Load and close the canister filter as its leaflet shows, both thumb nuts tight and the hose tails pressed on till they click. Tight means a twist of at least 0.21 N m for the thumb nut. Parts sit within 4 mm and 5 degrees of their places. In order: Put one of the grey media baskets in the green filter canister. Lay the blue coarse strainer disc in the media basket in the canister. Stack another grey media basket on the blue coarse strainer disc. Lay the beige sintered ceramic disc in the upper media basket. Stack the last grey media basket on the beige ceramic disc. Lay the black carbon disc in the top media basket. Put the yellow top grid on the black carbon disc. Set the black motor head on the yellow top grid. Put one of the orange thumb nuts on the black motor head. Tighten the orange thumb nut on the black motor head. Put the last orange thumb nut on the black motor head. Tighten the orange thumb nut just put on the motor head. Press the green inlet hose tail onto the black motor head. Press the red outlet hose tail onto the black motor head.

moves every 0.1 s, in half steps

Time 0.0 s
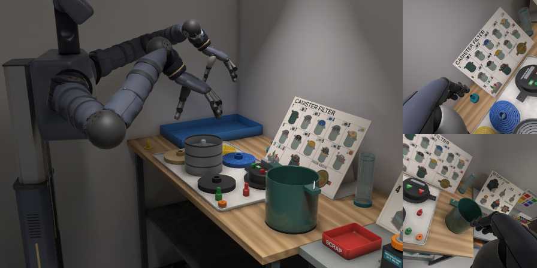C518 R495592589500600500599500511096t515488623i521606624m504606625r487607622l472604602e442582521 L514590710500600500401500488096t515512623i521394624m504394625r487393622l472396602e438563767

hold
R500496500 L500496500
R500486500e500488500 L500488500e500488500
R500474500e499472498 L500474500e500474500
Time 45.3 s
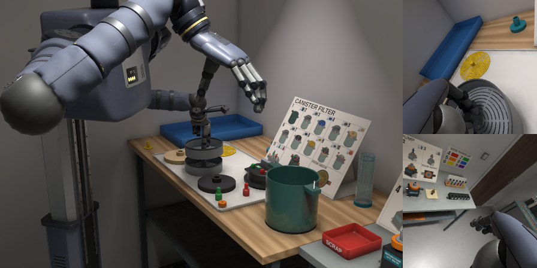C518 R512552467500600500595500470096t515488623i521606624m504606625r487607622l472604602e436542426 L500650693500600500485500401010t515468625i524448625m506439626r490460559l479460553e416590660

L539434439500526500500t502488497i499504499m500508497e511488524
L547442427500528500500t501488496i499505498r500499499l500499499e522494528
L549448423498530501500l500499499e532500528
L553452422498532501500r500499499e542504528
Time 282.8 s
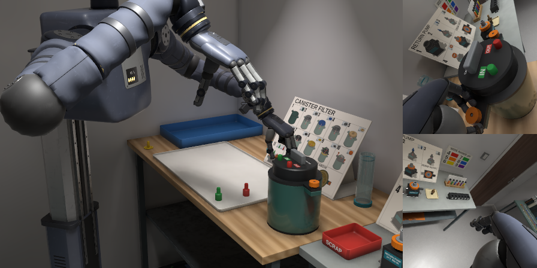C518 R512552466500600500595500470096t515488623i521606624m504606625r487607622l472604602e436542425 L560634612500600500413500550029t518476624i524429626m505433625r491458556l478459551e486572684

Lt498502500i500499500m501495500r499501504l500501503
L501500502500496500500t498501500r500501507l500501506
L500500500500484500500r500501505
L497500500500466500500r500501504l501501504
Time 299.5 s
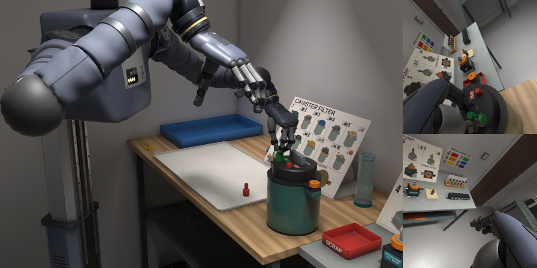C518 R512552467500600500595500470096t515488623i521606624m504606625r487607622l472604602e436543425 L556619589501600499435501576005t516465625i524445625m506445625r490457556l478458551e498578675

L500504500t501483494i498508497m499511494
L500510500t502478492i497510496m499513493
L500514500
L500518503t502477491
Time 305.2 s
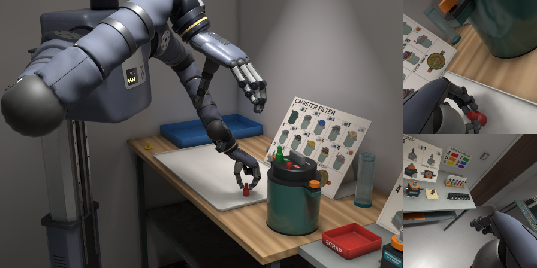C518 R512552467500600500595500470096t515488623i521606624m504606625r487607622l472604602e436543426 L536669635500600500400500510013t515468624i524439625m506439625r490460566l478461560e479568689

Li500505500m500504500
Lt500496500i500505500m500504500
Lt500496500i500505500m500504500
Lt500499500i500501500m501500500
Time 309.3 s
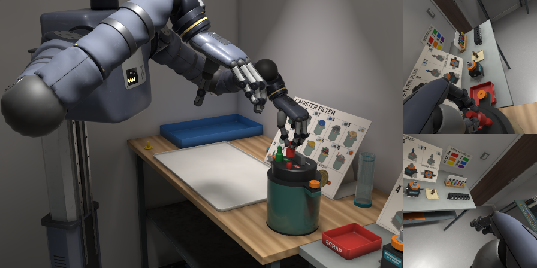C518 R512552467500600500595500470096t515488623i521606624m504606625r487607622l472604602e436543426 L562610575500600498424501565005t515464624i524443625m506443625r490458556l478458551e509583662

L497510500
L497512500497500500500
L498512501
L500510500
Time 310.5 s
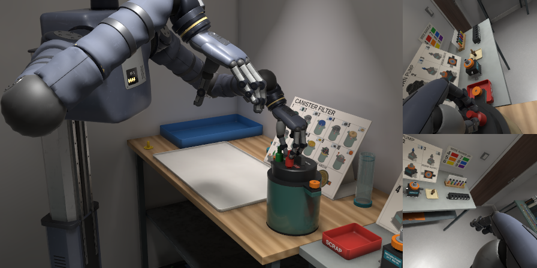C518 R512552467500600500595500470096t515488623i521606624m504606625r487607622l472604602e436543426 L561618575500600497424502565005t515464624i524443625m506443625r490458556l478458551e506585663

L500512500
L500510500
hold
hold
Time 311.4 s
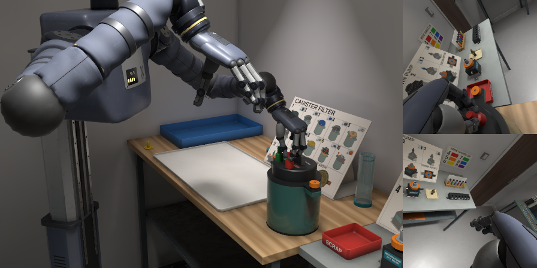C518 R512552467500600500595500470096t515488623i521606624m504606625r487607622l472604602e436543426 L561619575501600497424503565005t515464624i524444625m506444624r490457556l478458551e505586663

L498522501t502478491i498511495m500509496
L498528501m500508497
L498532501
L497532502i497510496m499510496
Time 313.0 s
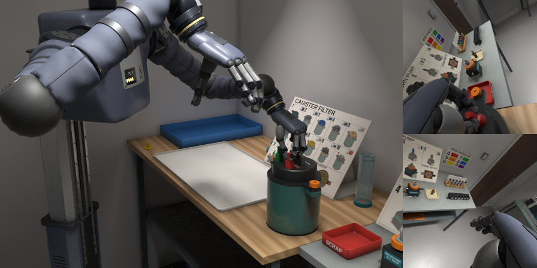C518 R511552467500600500595500470096t515488623i521606624m504606625r487607622l472604602e436543426 L561620575503600495425505565005t515465624i523445624m505445622r490457556l478458551e505587663

L498506504t500497500i500501500m500501500
L500504503t500502500i500499500m500499500
L500502503t500503500i500498500m500498500
L500488503t500503499i500497499m500496500
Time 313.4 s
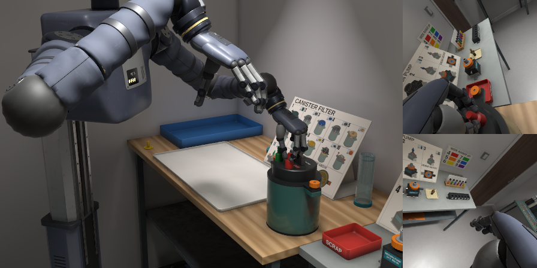C518 R512552466500600500595500470096t515488623i521606624m504606625r487607622l472604602e436543426 L561620575500600497424502565010t515468624i524443625m505443623r490457556l478458551e505586662

L497470502t500499500i500501500m500499500
L492452503502498499500t500506500i500493500m500493501r500501502l500501501
L485440507503492500500t500514500i501482500m500483502l501502503
L466432512504486505500t500514500i500482500r500502506l501502505
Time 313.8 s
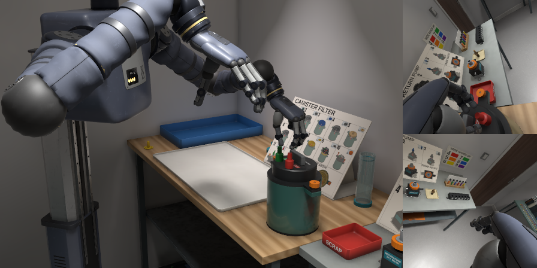C518 R512552467500600500595500470096t515488623i521606624m504606625r487607622l472604602e436543426 L559608576500600498422501562032t515477624i524430625m505431624r490458558l479460553e508584663

L448430518504482505500i500489501m501489501r500501504l500500504
L445440521505482503500l500500502
L452452520505486503500r500500502l500500502
L466468514504492502500
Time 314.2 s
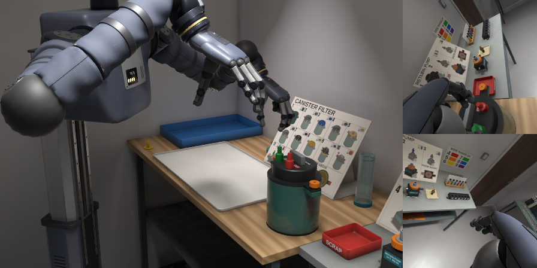C518 R512552467500600500595500470096t515488623i521606624m504606625r487607622l472604602e436543426 L548596580498600501415498553044t514483624i524423626m506424625r490459563l478460557e509580664

L479482509501496502500r500500502l500500502
L490494503r500500502
Lr500500502
Ll501500501
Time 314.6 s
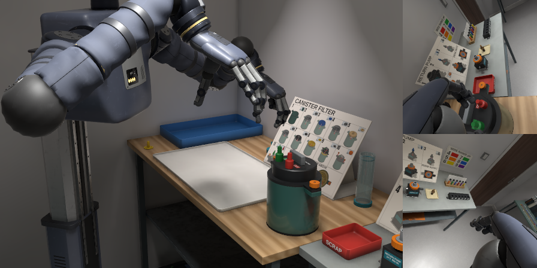C518 R512552467500600500595500470096t515488623i521606624m504606625r487607622l472604602e436543426 L546595581497600502414497552045t514483624i524423626m506424625r490459565l478460558e510579665

L500500500
hold
Ll500501501
hold
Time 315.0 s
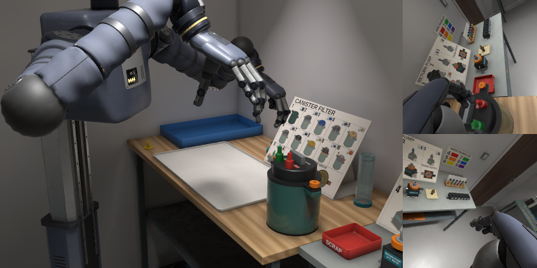C518 R512552467500600500595500470096t515488623i521606624m504606625r487607622l472604602e436543426 L546595581497600502415497552045t514483624i524423626m506424625r490459566l479461560e510579665

hold
hold
hold
hold
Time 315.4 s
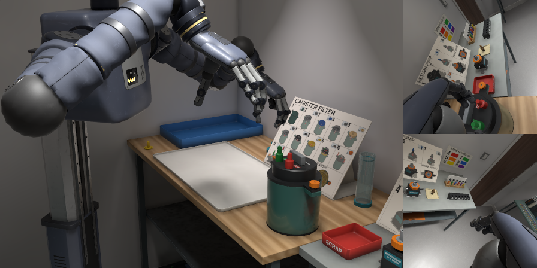C518 R512552467500600500595500470096t515488623i521606624m504606625r487607622l472604602e436543426 L546595581497600502415497552045t514483624i524423626m506424625r490459566l479461560e510579665

done
